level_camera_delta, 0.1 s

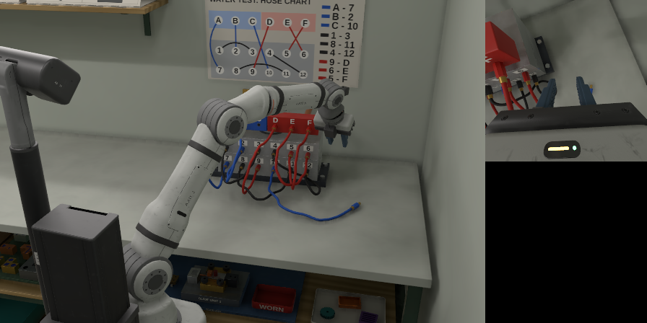R 288 681 1544, 25 85 46, 88 0 -47, 36. Base. Camera 1739, 0 44 90, 100 1 0

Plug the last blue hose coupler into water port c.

R530545476500510500500
